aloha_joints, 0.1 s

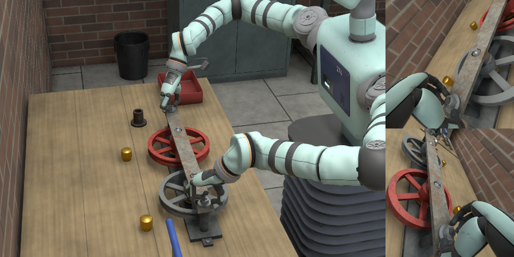R joints 67 76 -60 109 100 -56 17, 517 -220 96, -1 -1 -100, 70 72 -2, 16, tips 14 20 91, 14 59 91, 6 37 62. L joints 81 80 -80 116 80 -51 55, 516 225 95, -1 0 -100, -90 43 1, 16, tips 14 -20 90, 14 -60 91, 6 -36 62. Torso joints 216. Base. Camera 767 1246 970, -18 -83 -53, -98 21 0
[1.413, 1.392, -1.397, 2.026, 1.393, -0.894, 0.953, 0.20, 0.014, -0.020, 0.090, 0.014, -0.060, 0.091, 0.006, -0.036, 0.062, 1.161, 1.327, -1.053, 1.906, 1.738, -0.972, 0.305, 0.20, 0.014, 0.020, 0.091, 0.014, 0.059, 0.091, 0.006, 0.037, 0.062, 0.216, 0.000, 0.000, 0.000]

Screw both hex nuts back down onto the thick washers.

[1.446, 1.316, -1.409, 2.100, 1.252, -1.287, 1.717, 0.20, 0.014, -0.020, 0.090, 0.014, -0.060, 0.091, 0.006, -0.036, 0.062, 1.143, 1.244, -0.981, 1.707, 2.188, -1.166, -0.363, 0.20, 0.013, 0.020, 0.091, 0.014, 0.059, 0.091, 0.006, 0.037, 0.063, 0.216, 0.000, 0.000, 0.000]
